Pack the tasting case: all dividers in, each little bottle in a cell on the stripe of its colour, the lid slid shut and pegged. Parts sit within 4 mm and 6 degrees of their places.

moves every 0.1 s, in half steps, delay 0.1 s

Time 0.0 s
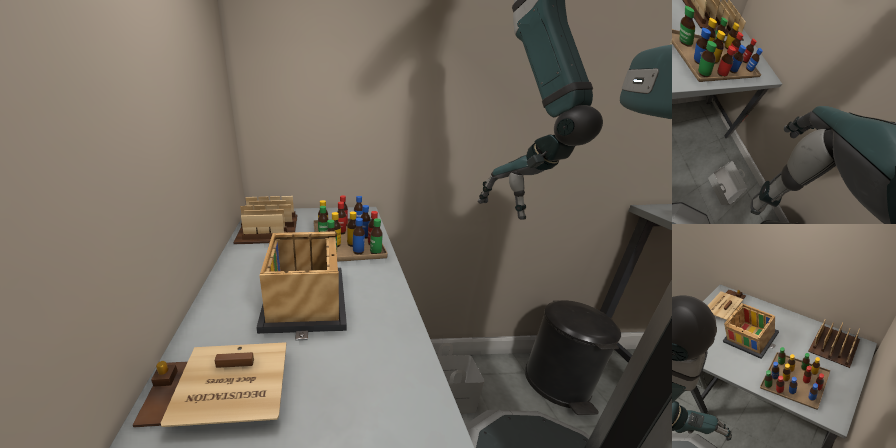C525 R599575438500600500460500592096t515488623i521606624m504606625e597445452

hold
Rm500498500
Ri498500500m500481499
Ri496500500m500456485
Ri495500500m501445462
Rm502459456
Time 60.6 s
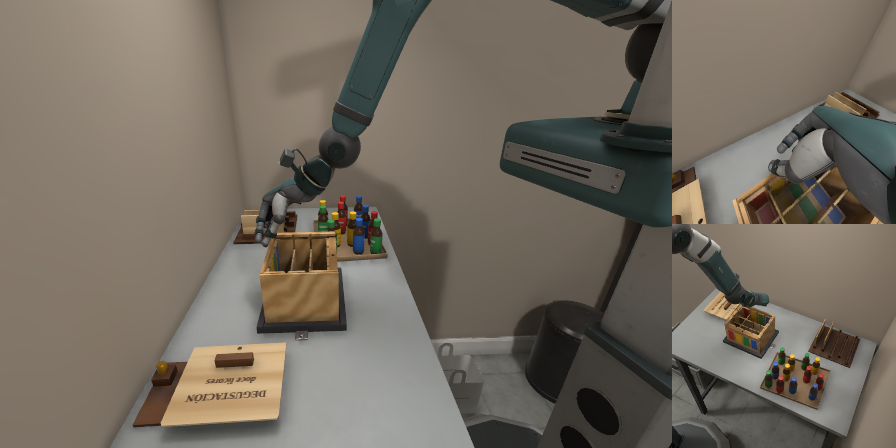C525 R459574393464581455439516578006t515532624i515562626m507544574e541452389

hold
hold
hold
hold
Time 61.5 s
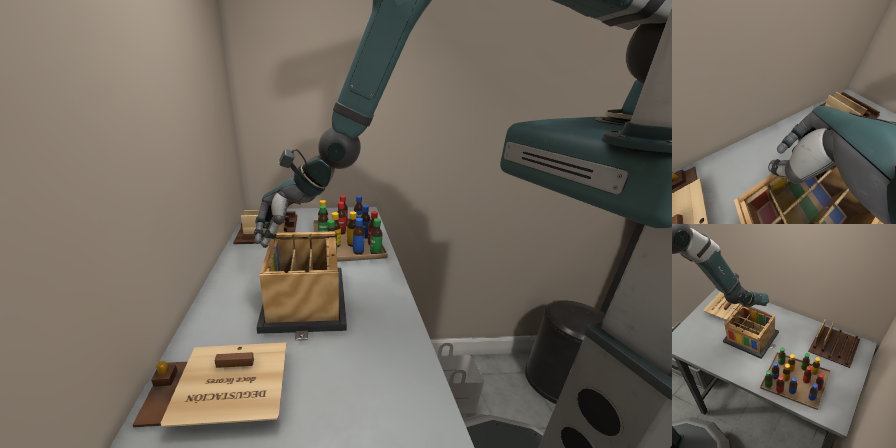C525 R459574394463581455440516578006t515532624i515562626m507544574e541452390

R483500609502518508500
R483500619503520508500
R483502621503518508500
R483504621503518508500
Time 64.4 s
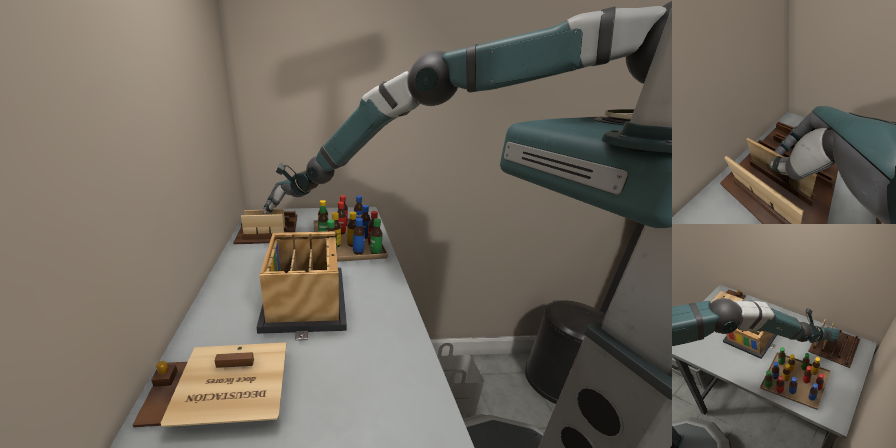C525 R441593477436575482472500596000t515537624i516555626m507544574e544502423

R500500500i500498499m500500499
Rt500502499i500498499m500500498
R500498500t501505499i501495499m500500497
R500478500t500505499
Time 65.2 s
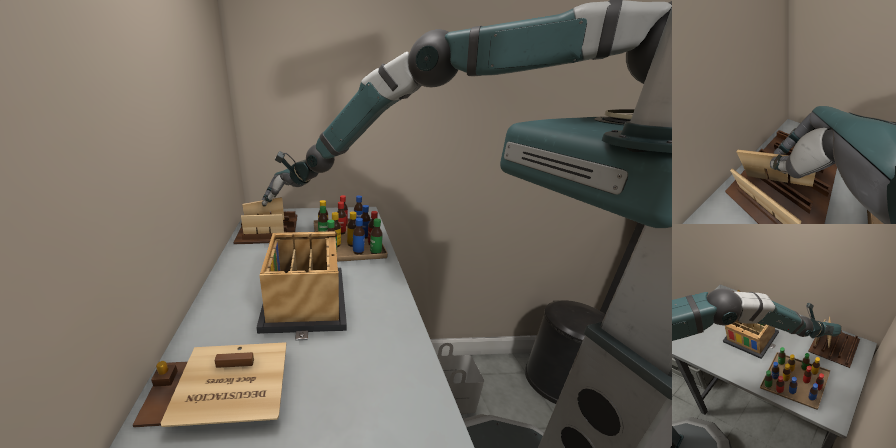C525 R441583478436574482472500596000t515537625i517553626m507544571e544494423

R500392498
R500406498
R500434498
R498468500
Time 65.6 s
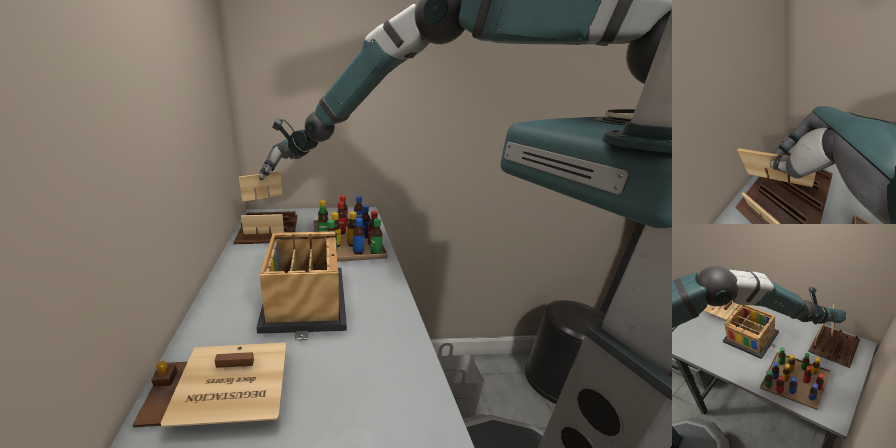C525 R442564477436574482472500596000t514537625i517553626m507544571e545475422

R498488500
hold
hold
Rt502504499m500500499
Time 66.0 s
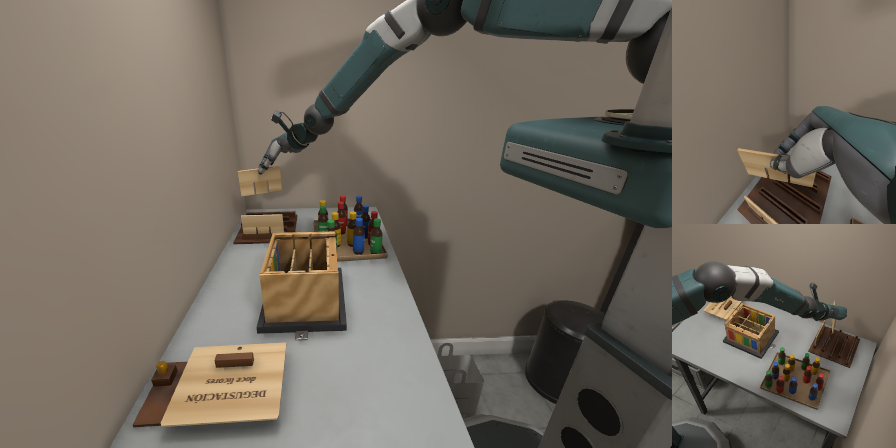C525 R441561477436575482472500596000t514537625i517553626m507544571e546472422

B496500497
B489500491
B479500485
B471500480
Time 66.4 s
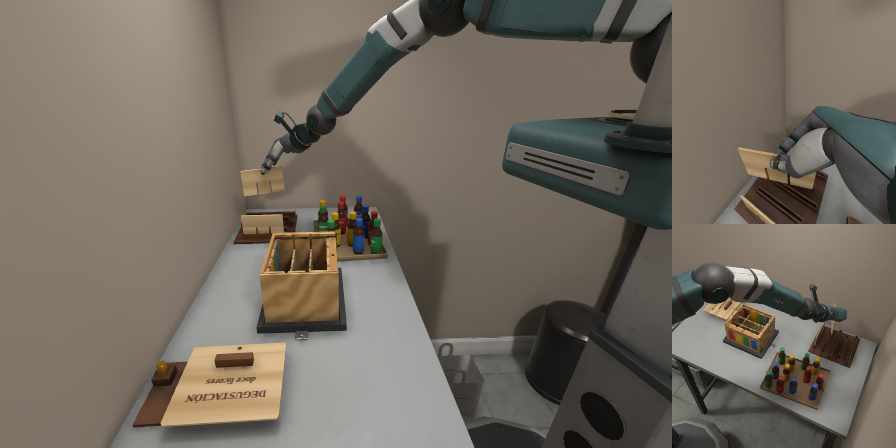C525 R444561478436575483474500597000t515537625i517553626m507544570e547472421

B463501475
R502498500 B457501469
B450501464
B444502460
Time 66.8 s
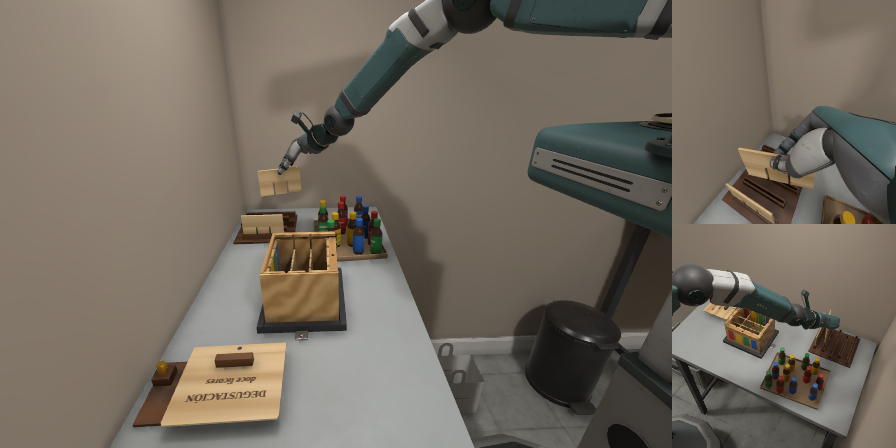C525 R458561476434575488482500598000t515537625i517553626m507544570e555472412

R502498498 B438502454
B435503452
B431503449
B429503447
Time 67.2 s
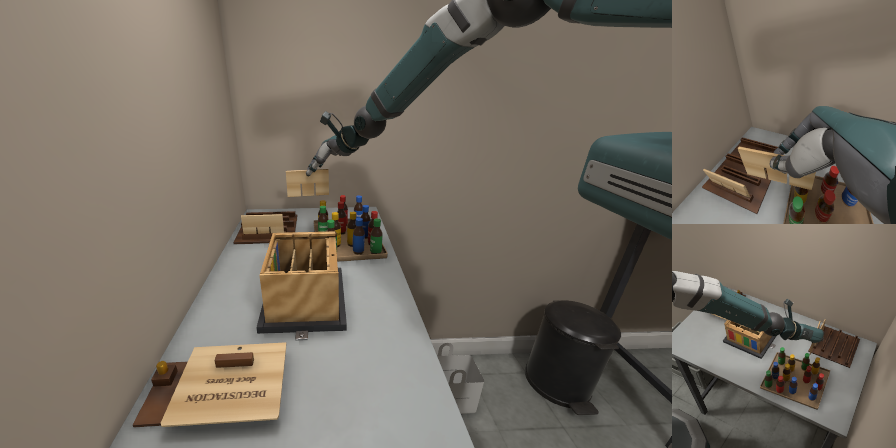C525 R477561472434575496494500600000t515537625i517553626m507544570e566472395

R500500500 B428503447
B428504446
B428504446
B430504449
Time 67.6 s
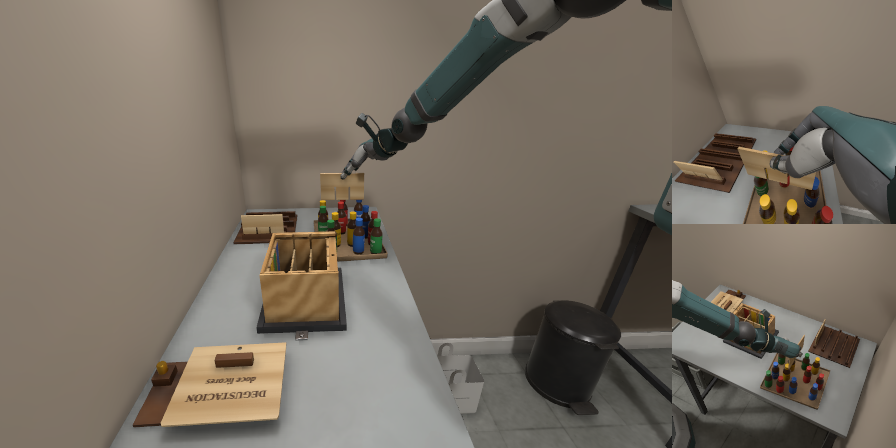C525 R505561462434575508512500599000t515537625i517553626m507544570e578472373

B433503452
B436503454
B441503457
B447502461
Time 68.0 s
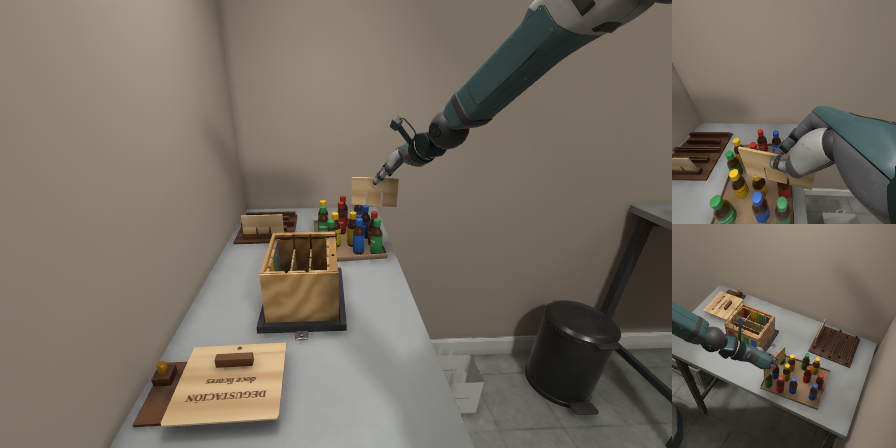C525 R525561450436575518526500596000t515538625i517553626m507544570e585472351

R500500500 B453502467
B460502471
B467501476
R500500502 B475501483
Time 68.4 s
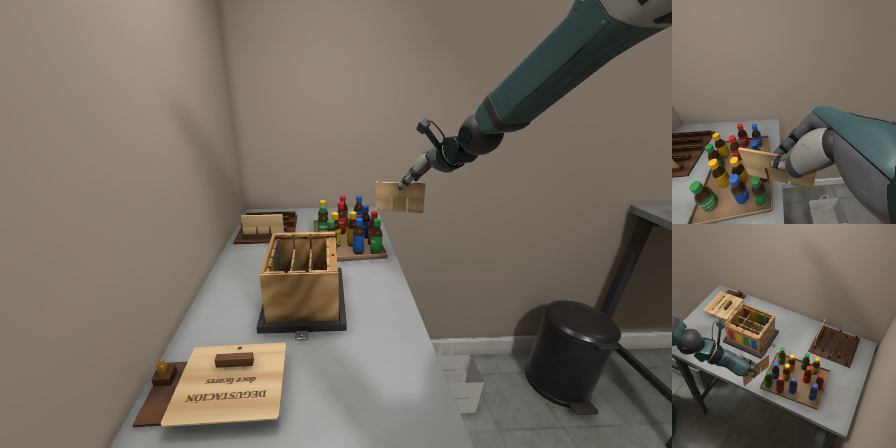C525 R539561440438575524536500593000t515538625i517553626m507544570e588472334

R498500502 B483501488
B492501494
hold
hold
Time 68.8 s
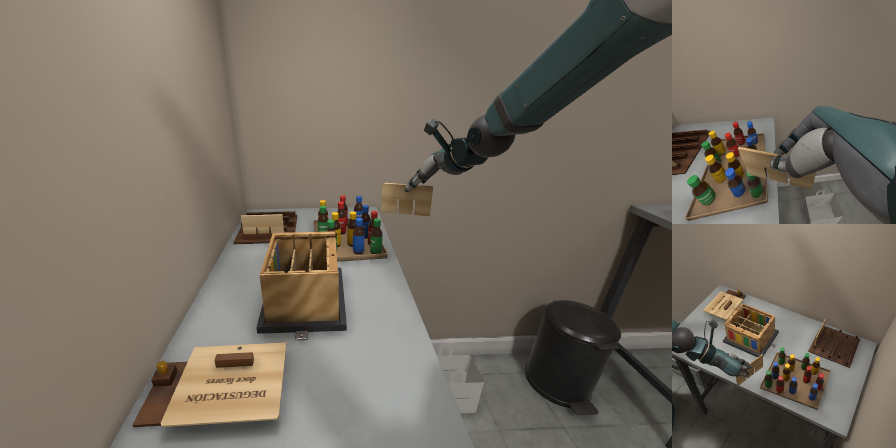C525 R540561436438575525538500593000t515538625i517553626m507544570e588472328

R500500500
hold
hold
hold
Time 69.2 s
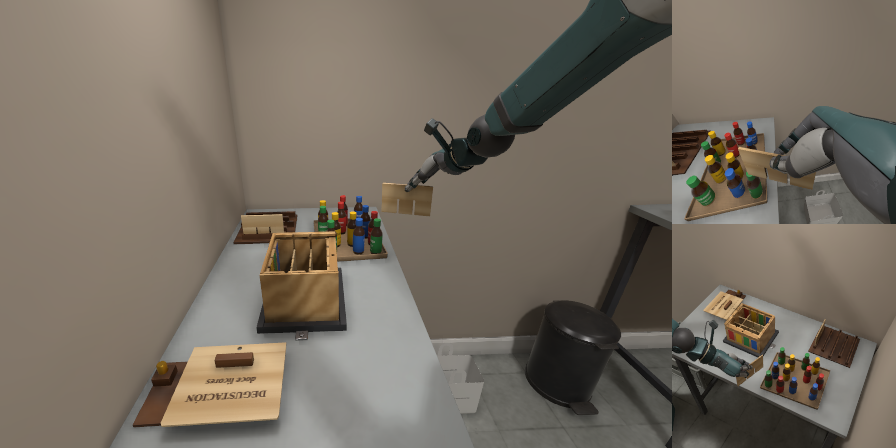C525 R541561436438575525538500592000t515538625i517553626m507544570e588472328

hold
hold
hold
R492498496 B500500500
R483494489500498500500
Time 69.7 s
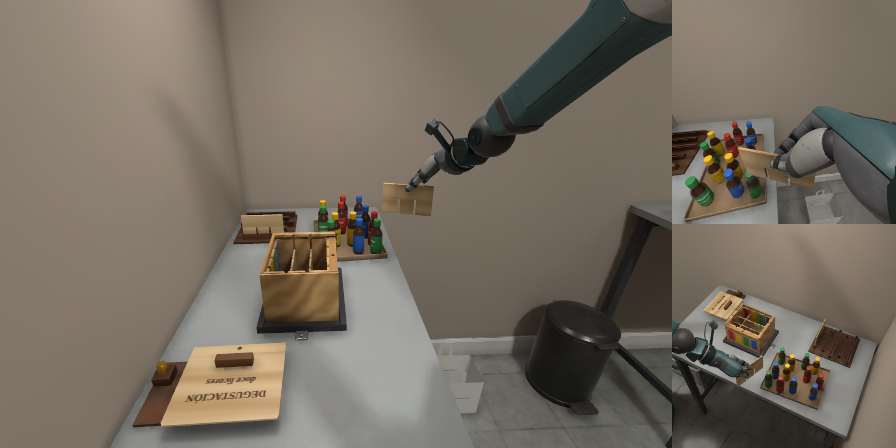C525 R541561436438575526538500592000t515538625i517553626m507544570e588472328

R467490478500494500500
R450486469500492500500
R431484456500488500500
R413484447500486500500
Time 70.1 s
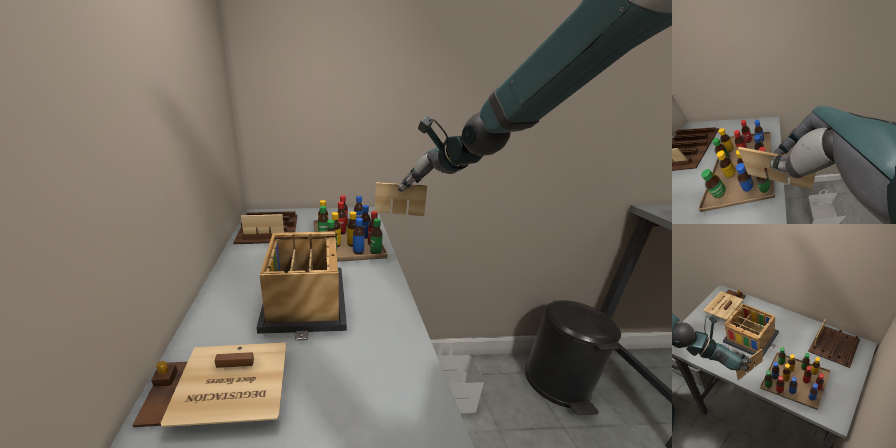C525 R535559432437574523535500594000t515538625i517553626m507544570e585469326

R402486438498484502500
R396488435498484502500
R394492435498482502500
R394498433498482500500
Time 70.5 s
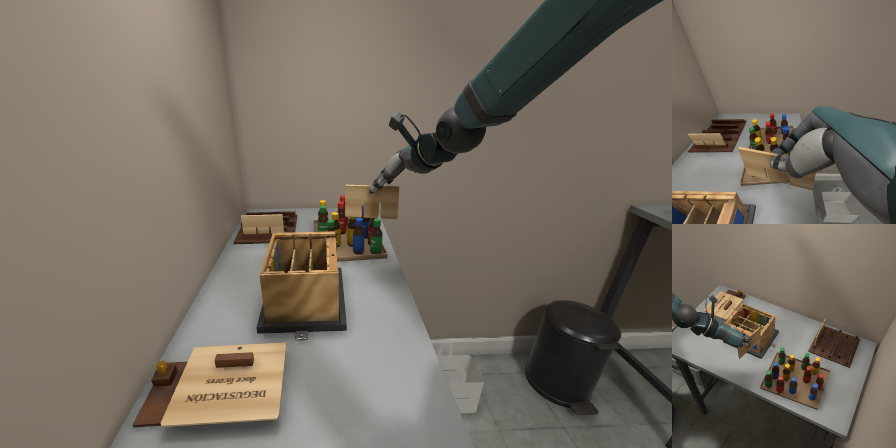C525 R515556420435574516524501597000t515538625i517553626m507544570e577465321

R394504433498482502500
R396508433500484502500
R402512438500484502500
R411512444498486500500
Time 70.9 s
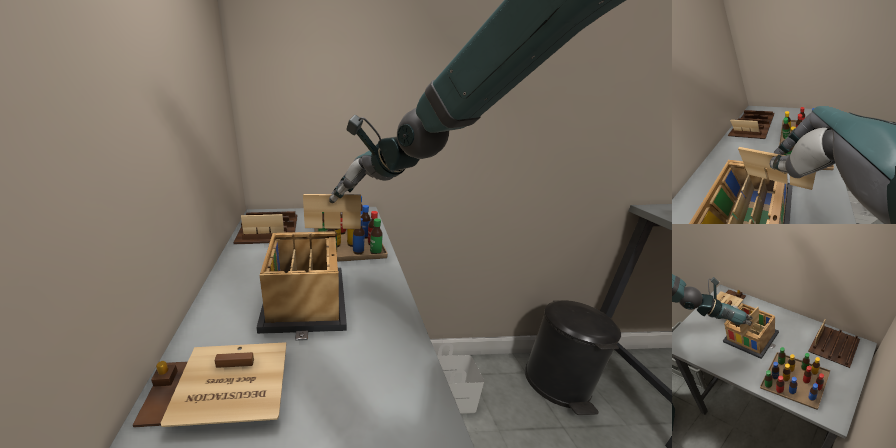C525 R496557408433574508514502599000t515538625i517553626m507544570e568466316

R429512456498488500500
R446510465500492502500
R465508476500494502500
R479504487
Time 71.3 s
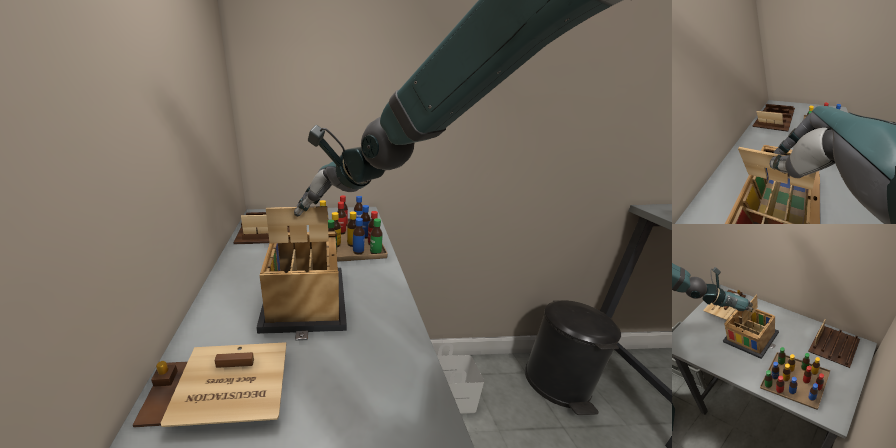C525 R478559396432574500504503600000t515538625i517553626m507544570e561471312

R490500495500498500500
hold
hold
hold
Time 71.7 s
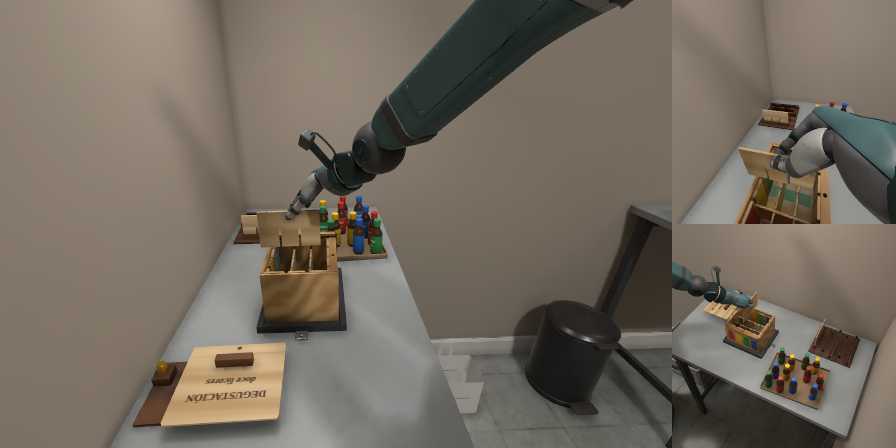C525 R475560394432574499502503600000t515538625i517553626m507544570e560472312

hold
hold
hold
R516510507498502500500
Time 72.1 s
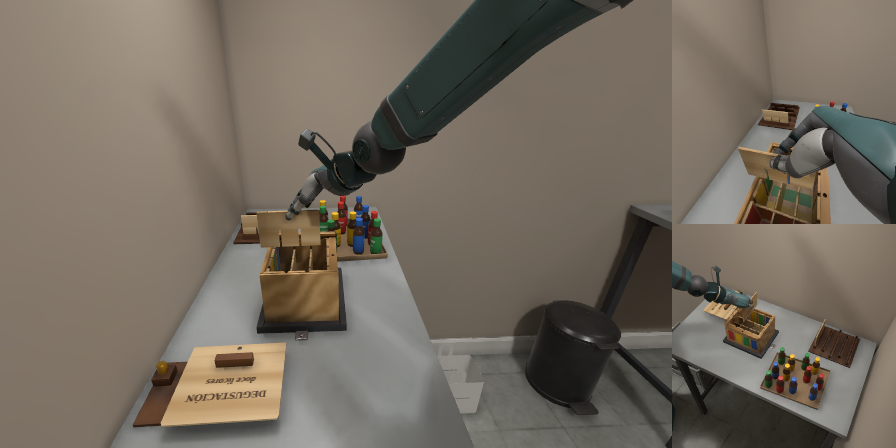C525 R475560394432574499502503600000t515538625i517553626m507544570e560472312

R529522516498506500500
R525530516
R512528507
R500516502
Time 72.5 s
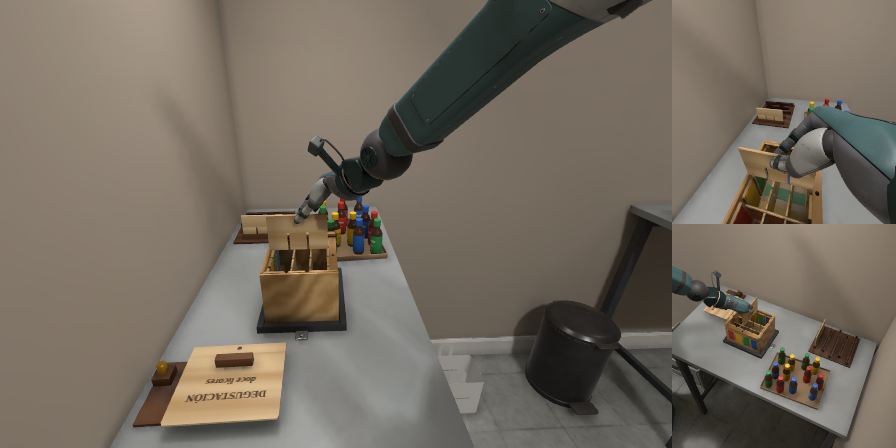C525 R478563396432574500504503600000t515538625i517553626m507544570e561474313

R496506500
R498512500
R500520500
R500516500
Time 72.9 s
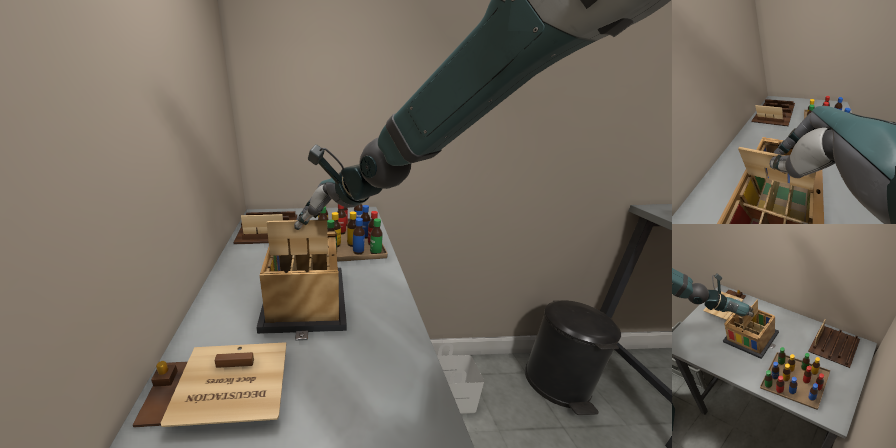C525 R478567397433574500504503600000t515538625i517553626m507544570e561477314

hold
hold
hold
R502514498
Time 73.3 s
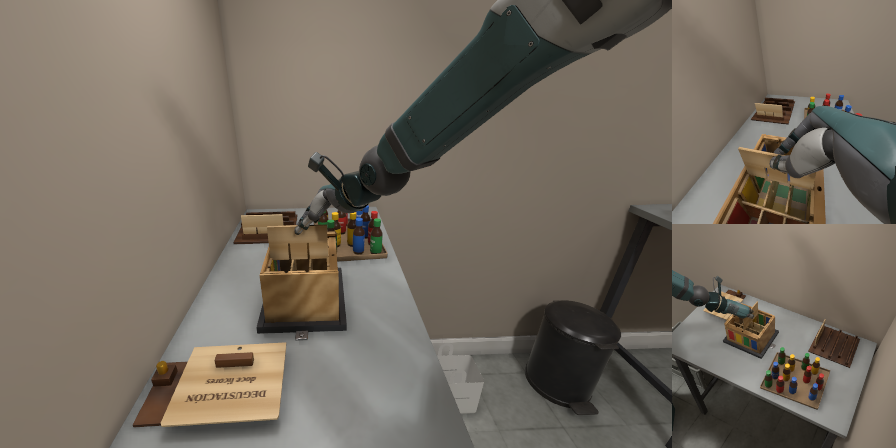C525 R478569397432574500504503600000t515538625i517553626m507544570e561479314

R502532496498500498500
R500550496498498496500
R498560498498496492500
R500554500498496492500
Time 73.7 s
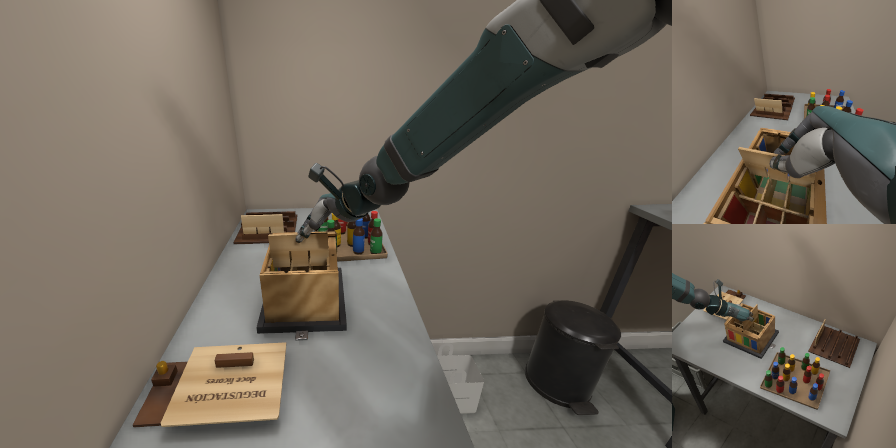C525 R479574396433574500504504600000t515538625i517553626m507544570e560483314

R500544500498496492500
R500542500498496494500
R500542500500496494500
R500538500
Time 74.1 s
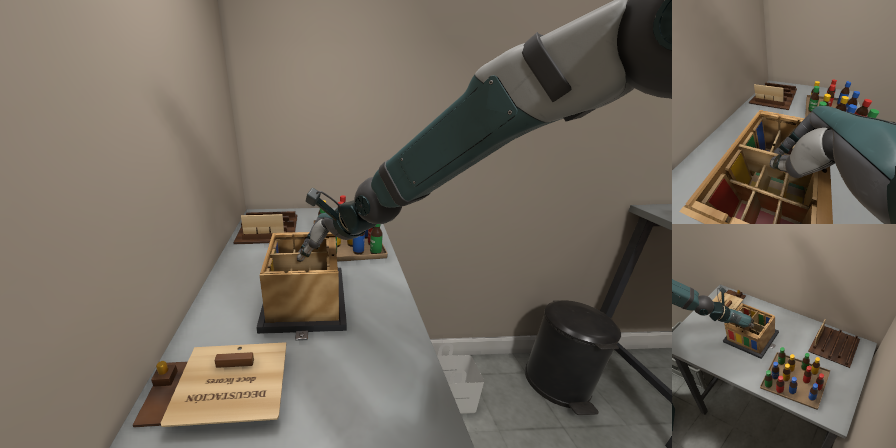C525 R478586396438579496501505600000t515538625i517553626m507544570e560494314

R502528500500500500500t501503499i500497499
R502518500t500501500i500499500
R500510500t500499500i500501500
R500504500t500496500i500503500
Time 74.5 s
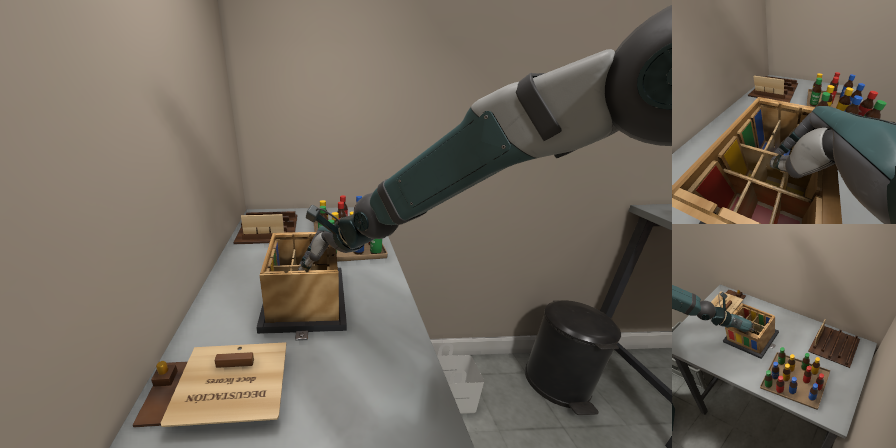C525 R479592396439579496500505600000t515538625i516554626m507544570e560501314

Rt500495500i499505500
Rt500493500i499510499m500500502
Rt500497500i499507499m500500503
Ri499503500
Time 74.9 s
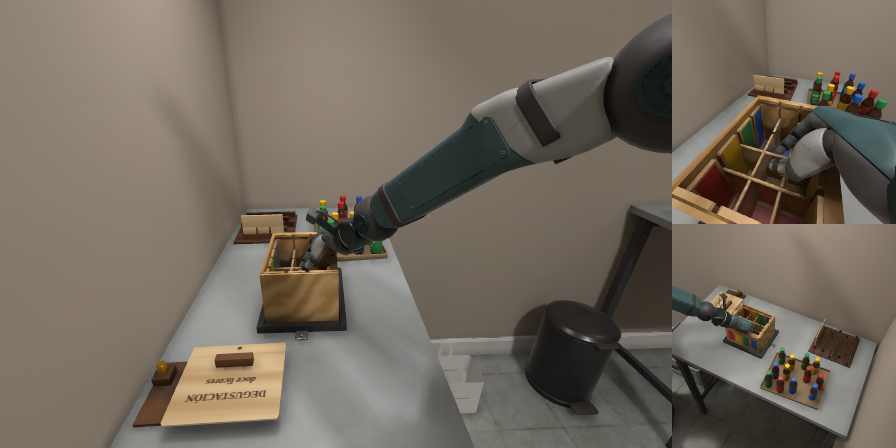C525 R478593396439579496500505600004t515533625i516559626m507544571e560502314

R500496500
R500478500i500499500m500500501
R500456500
R500436500
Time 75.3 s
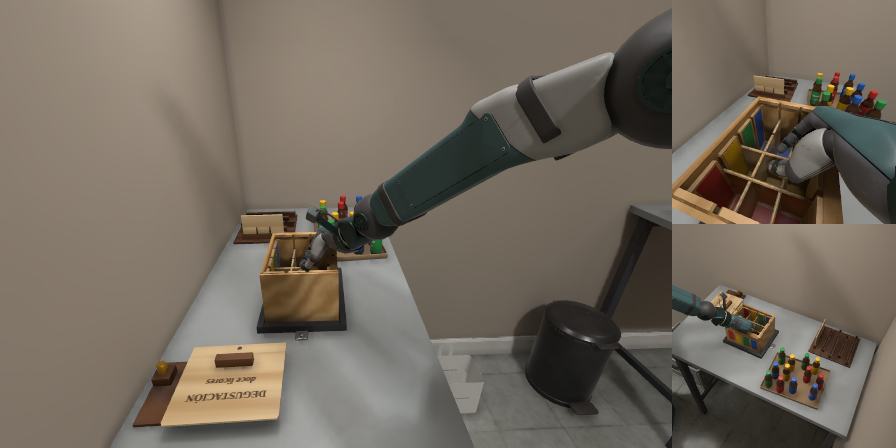C525 R478592396439579496500505600006t515532625i515562626m507544573e560500314

R500430498
R500440500
R500458500
R500478500
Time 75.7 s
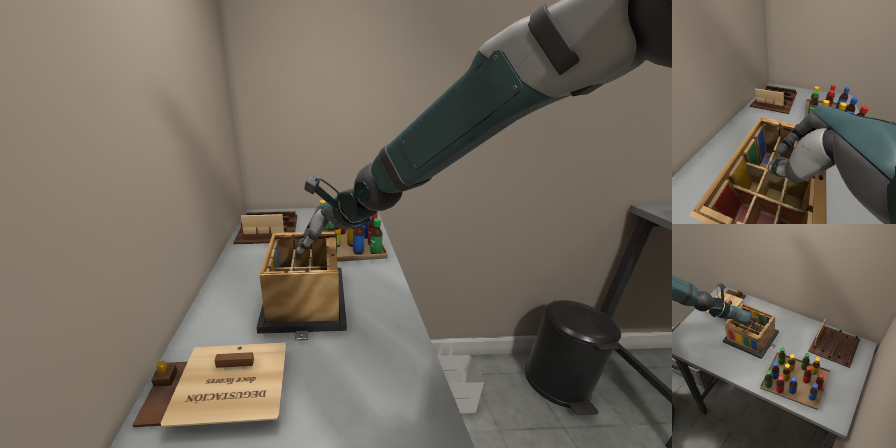C525 R478578396439579496500505600006t515532625i515562625m507544574e560487314

hold
hold
hold
B502500501
B507500505
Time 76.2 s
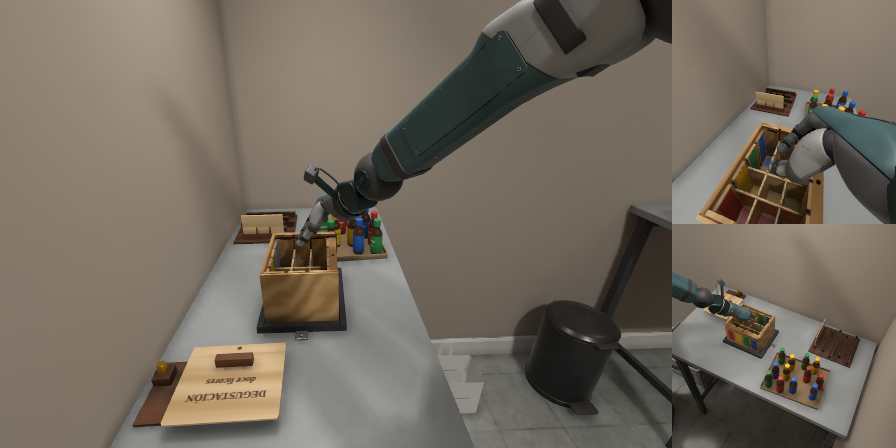C525 R478576396439579496500505600006t515532625i515562625m507544574e560484314

B516500511
B525500517
B533501521
R500500500 B540501526
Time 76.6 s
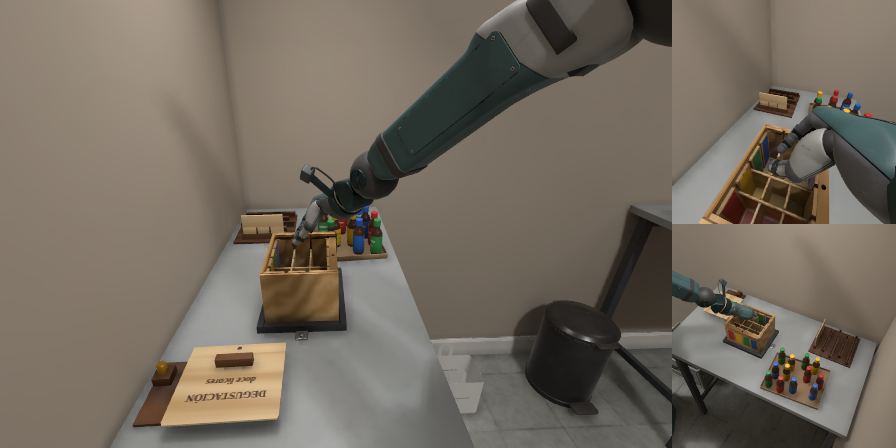C525 R476575397439579494497505600006t515532625i515562625m507544574e560484318

B546501530
B553502535
B559502540
B563502543
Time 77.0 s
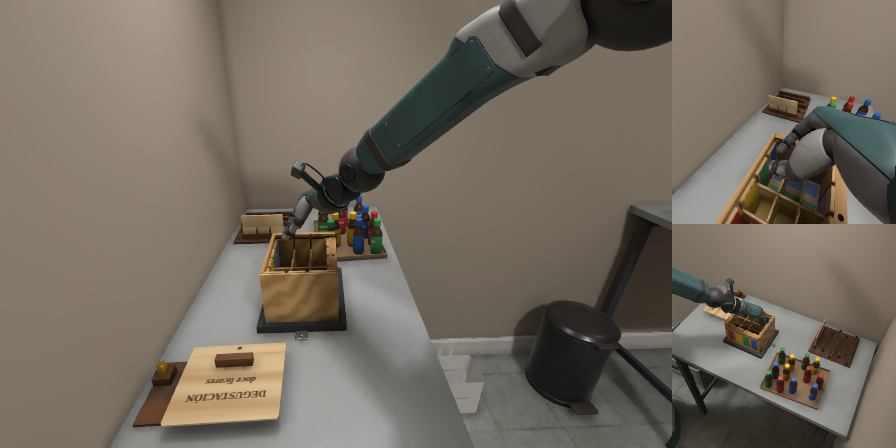C525 R469575402440579489488505599006t515532625i515562625m507544574e560484331

R500502500 B567503545
B570503549
R498500498 B572503549
B572503549
